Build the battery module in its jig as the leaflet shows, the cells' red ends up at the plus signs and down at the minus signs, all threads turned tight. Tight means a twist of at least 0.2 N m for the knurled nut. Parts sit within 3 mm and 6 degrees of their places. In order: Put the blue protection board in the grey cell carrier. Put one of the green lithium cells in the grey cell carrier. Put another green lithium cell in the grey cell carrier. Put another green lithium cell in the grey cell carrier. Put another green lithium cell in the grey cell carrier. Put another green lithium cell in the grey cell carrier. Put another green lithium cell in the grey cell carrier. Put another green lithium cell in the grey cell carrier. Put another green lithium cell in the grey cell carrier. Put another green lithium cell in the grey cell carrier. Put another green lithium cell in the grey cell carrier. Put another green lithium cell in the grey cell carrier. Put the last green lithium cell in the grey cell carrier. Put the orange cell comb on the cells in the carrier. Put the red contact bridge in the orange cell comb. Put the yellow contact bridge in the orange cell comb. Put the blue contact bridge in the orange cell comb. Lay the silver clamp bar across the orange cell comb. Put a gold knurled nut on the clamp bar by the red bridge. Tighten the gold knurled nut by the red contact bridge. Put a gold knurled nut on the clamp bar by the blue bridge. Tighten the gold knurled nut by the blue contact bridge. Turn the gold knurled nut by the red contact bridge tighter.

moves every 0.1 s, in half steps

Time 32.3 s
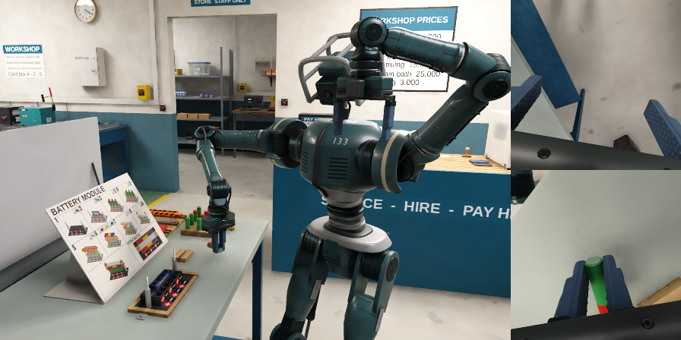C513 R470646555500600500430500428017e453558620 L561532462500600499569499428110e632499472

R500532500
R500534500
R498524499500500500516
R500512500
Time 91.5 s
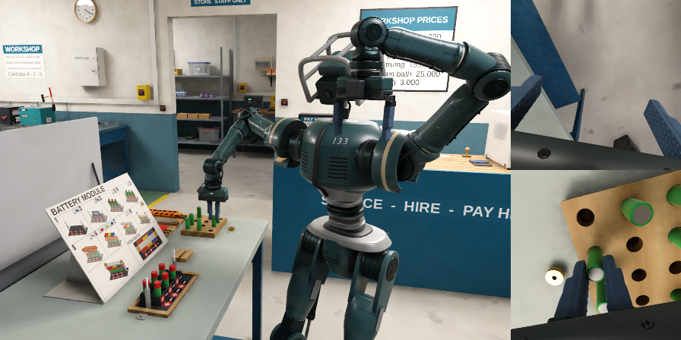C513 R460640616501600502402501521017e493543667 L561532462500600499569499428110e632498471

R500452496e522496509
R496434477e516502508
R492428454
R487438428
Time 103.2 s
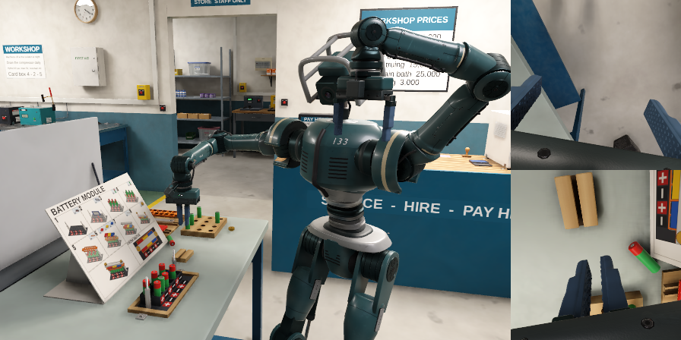C513 R437630572501600502400501508016e463565641 L561532462500600499569499428110e632499472

R456550530497442501500
R453552533497436501500
R454550531499436502500
R463542524499452502500
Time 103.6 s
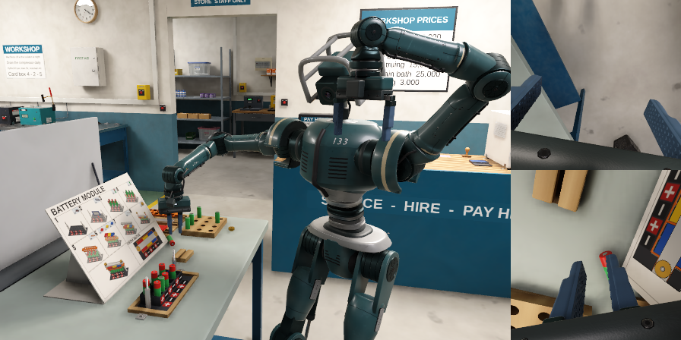C513 R427641579500600501407500464023e463566642 L561532462500600499569499428110e632499472

R474530518500472500500
R488514510500488500500
R495504502
hold
hold
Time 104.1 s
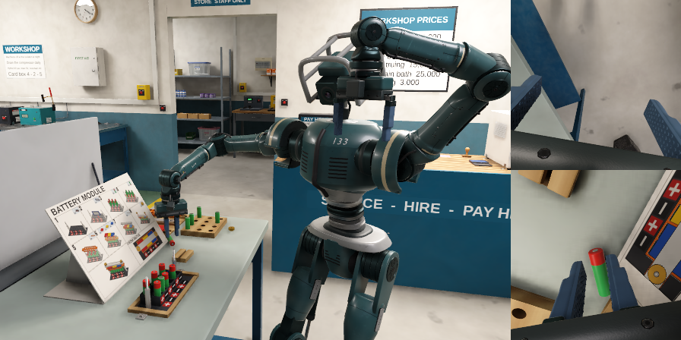C513 R425644581500600500410500456023e463567641 L561532462500600499569499428110e632499472

R500518500
R498536499500502500500
R498544499
R500536500
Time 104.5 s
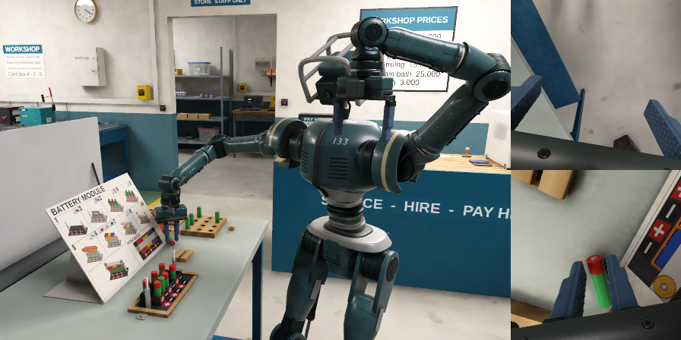C513 R424650581500600500410500457023e463569640 L561532462500600499569499428110e632499472

R500520500
R500506500
hold
R500500500499500502477
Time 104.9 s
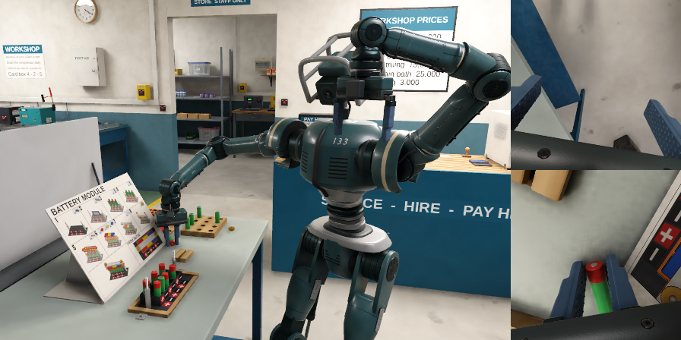C513 R424652581500600500410500457023e462570639 L561532462500600499569499428110e632499472

hold
hold
hold
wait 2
R500482500
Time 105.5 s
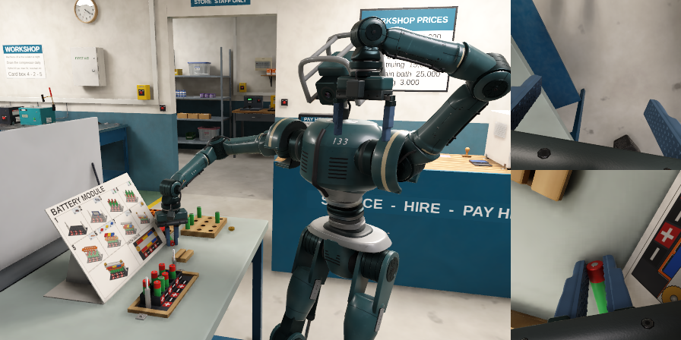C513 R424652581500600500410500457017e463570639 L561532462500600499569499428110e632499472

R506466496
R530464484500496500500
R556472470501492498500
R579478457503490499500
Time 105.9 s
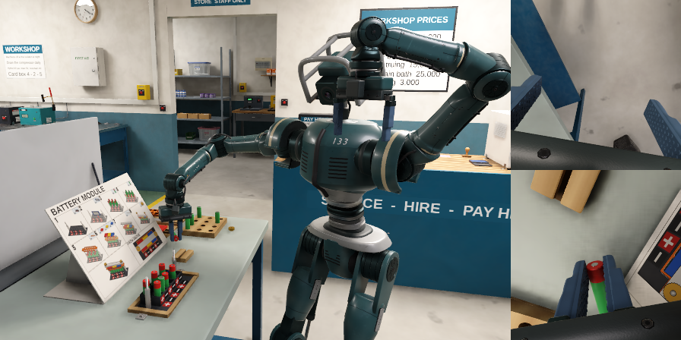C513 R430646577500600500411500454017e463568641 L561532462500600499569499428110e632499472

R593484448500486500500
R600490446500484500500
R602494447500484500500
R598498446501484498500e483520466
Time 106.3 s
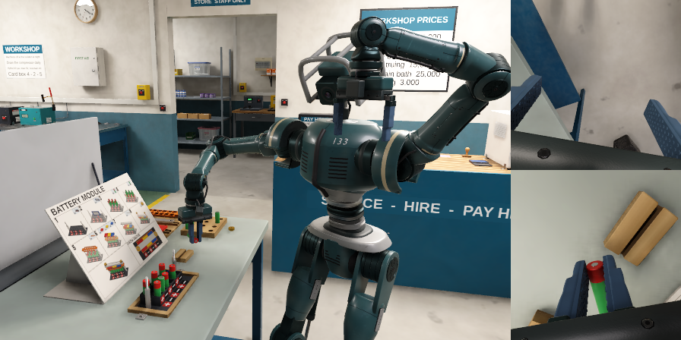C513 R451643566499600500417499445017e462571638 L561532462500600499569499428110e632499472

R593504448501486498500
R569510460498490499500
R543516476498494499500
R521512489
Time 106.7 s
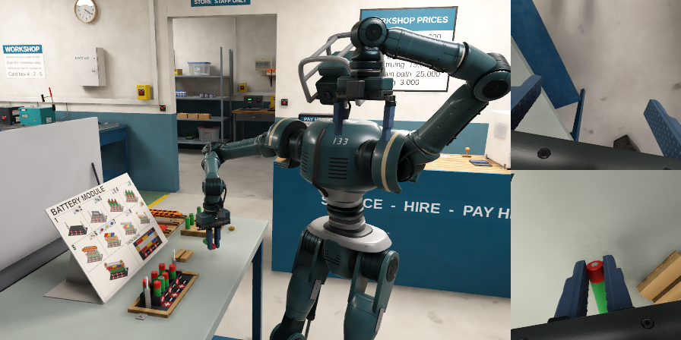C513 R466645557500600500421500438017e459576631 L561532462500600499569499428110e632498472

R508504497
hold
hold
R498516499
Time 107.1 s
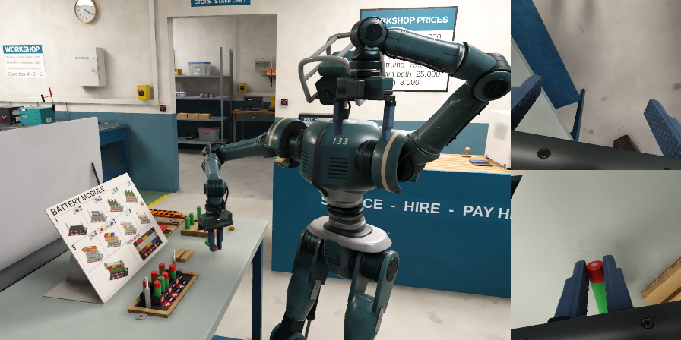C513 R467646557500600500421500438017e459576630 L561532462500600499569499428110e632498472

R498532499
R500532500
R500522500500500500517
R500512500
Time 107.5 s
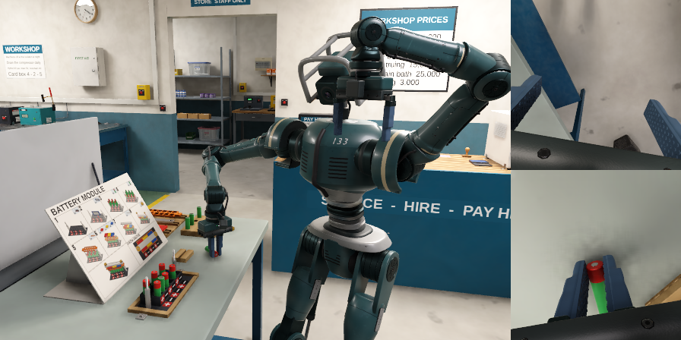C513 R467652557500600500421500438019e459578629 L561532462500600499569499428110e632498472

hold
hold
hold
hold
R495498507485500488500
